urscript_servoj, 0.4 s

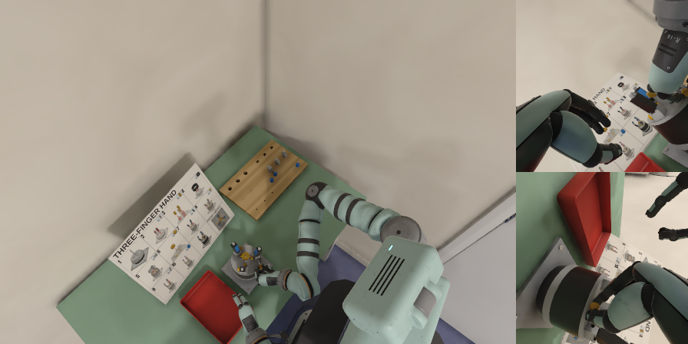R joints 68 29 -96 126 43 -127 88, 389 -41 905, 63 -47 -62, 60 80 0, 1, tips 13 29 104, 13 49 106, 5 38 53. L joints 44 62 -85 141 -21 -77 119, 379 96 954, 62 -32 -72, -64 32 -70, 24, tips 13 -21 104, 18 -58 105, 4 -58 105. Torso joints 281. Base. Camera 196 250 2086, 30 -44 -85, -84 -54 -1
servoj([1.1867, 0.5096, -1.6669, 2.2025, 0.7472, -2.2158, 1.5308]) # right
rq_move(251) # right
set_thumb([0.013, 0.029, 0.104]) # right
set_index([0.013, 0.049, 0.106]) # right
set_middle([0.005, 0.038, 0.053]) # right
servoj([0.7688, 1.0793, -1.4817, 2.4550, -0.3679, -1.3439, 2.0843]) # left
rq_move(178) # left
set_thumb([0.013, -0.021, 0.104]) # left
set_index([0.018, -0.058, 0.105]) # left
set_middle([0.004, -0.058, 0.105]) # left
set_torso([0.281])
set_base([0.000, 0.000, 0.0000])

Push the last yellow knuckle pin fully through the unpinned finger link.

servoj([1.1875, 0.5155, -1.6697, 2.2039, 0.7423, -2.2077, 1.5292]) # right
rq_move(255) # right
set_thumb([0.014, 0.040, 0.101]) # right
set_index([0.015, 0.038, 0.102]) # right
servoj([0.7683, 1.0735, -1.4812, 2.4527, -0.3659, -1.3465, 2.0818]) # left
rq_move(179) # left
set_index([0.018, -0.058, 0.106]) # left
